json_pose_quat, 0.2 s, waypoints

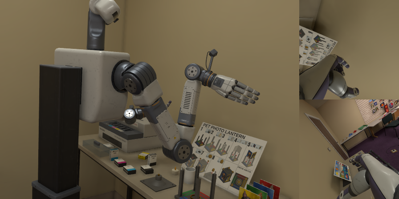R 368 -523 524, 66 -66 -36, -71 -71 0, 96, tips 15 -12 123, 21 106 124, 4 106 125, -13 107 122, -28 104 102. L 588 20 400, 35 -45 82, -76 38 53, 44, tips 15 -6 125, 15 -87 125, 6 -44 74, -10 -40 66, -22 -39 60. Base. Camera -704 -888 632, 78 61 -15, 63 -78 7
{"right": {"position": [0.368, -0.523, 0.524], "rotation": [0.217, 0.762, -0.316, 0.522], "gripper": 0.096, "thumb": [0.015, -0.012, 0.123], "index": [0.021, 0.106, 0.124], "middle": [0.004, 0.106, 0.125], "ring": [-0.013, 0.107, 0.122], "little": [-0.028, 0.104, 0.102]}, "left": {"position": [0.588, 0.020, 0.400], "rotation": [0.829, 0.298, 0.044, 0.472], "gripper": 0.044, "thumb": [0.015, -0.006, 0.125], "index": [0.015, -0.087, 0.125], "middle": [0.006, -0.044, 0.074], "ring": [-0.010, -0.040, 0.066], "little": [-0.022, -0.039, 0.060]}, "base": [0.000, 0.000, 0.000]}

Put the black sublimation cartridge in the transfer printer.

{"left": {"position": [0.594, 0.026, 0.397], "rotation": [0.845, 0.258, 0.124, 0.451], "thumb": [0.015, -0.007, 0.125], "index": [0.015, -0.087, 0.126], "middle": [0.006, -0.044, 0.075], "ring": [-0.010, -0.040, 0.065], "little": [-0.021, -0.039, 0.060]}}
